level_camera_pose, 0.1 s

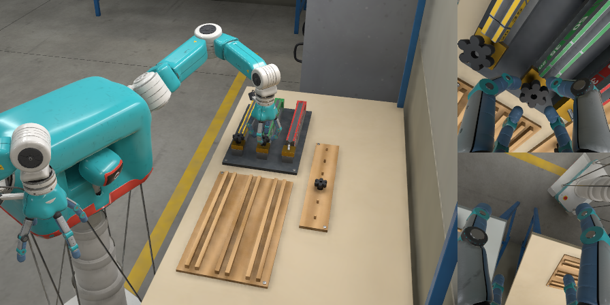R -354 726 769, 0 100 0, 64 1 77, 126, tips 0 -73 123, 72 0 123, 0 72 123, -72 0 123. L 111 919 1443, 0 100 0, 34 0 94, 47, tips 0 30 123, 30 0 123, 0 -30 123, -30 0 123. Base. Camera 1871, 0 56 83, 100 0 0
R412682442500600500564501577126t500500500i500500500m500500500r500500500 L528730611500600500534500594047t500500500i500500500m500500500r500500500 B500500500

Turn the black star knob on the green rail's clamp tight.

L528730611500600500490500599047
